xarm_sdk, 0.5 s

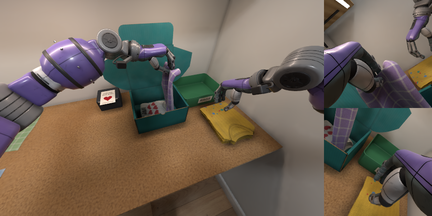R 499 -242 163, 1 1 -100, 95 33 1, 32, tips 15 24 124, 21 70 125, 4 71 125, -13 71 122. L 602 -28 253, 17 -53 -83, -25 79 -55, 0, tips 15 -43 122, 21 -58 125, 4 -58 125, -12 -54 122. Base. Head 0 46. Camera 186 0 464, 70 0 -72, 0 -100 0
right.set_servo_cartesian([499.4, -241.6, 163.3, 179.1, -0.3, 109.1])
right.set_gripper_position(282)
right.move_thumb(14.7, 23.6, 124.3)
right.move_index(21.3, 70.2, 125.2)
right.move_middle(3.9, 70.7, 125.3)
right.move_ring(-12.6, 70.5, 121.8)
left.set_servo_cartesian([602.4, -28.4, 253.1, -146.4, 0.1, -162.4])
left.set_gripper_position(1)
left.move_thumb(15.0, -43.1, 121.5)
left.move_index(20.9, -58.3, 124.8)
left.move_middle(4.3, -58.1, 124.8)
left.move_ring(-12.4, -54.4, 122.0)
base.move(0.0, 0.0, 0.0)
head.move(0.0, 45.9)

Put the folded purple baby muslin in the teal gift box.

right.set_servo_cartesian([499.5, -241.5, 163.6, 179.1, -0.3, 109.1])
right.set_gripper_position(283)
right.move_thumb(15.0, 23.8, 124.3)
right.move_index(21.2, 69.5, 125.0)
right.move_middle(3.9, 70.7, 125.2)
left.set_servo_cartesian([592.3, 3.8, 211.6, -152.1, 0.1, -162.4])
left.set_gripper_position(0)
left.move_thumb(16.0, -48.8, 119.5)
left.move_index(20.5, -52.1, 122.6)
left.move_middle(3.7, -55.8, 123.5)
base.move(0.0, 0.1, 0.0)
head.move(0.0, 46.1)
